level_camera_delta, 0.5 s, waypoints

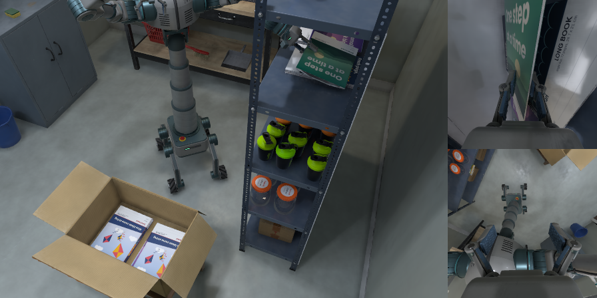R -315 785 1440, 0 100 0, -95 0 -32, 96. L 368 862 1288, 81 49 -32, -46 87 18, 24. Base. Camera 2219, 0 76 65, 100 0 0

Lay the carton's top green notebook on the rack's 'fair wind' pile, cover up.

R500500500 L486505506510500523506 B500500500
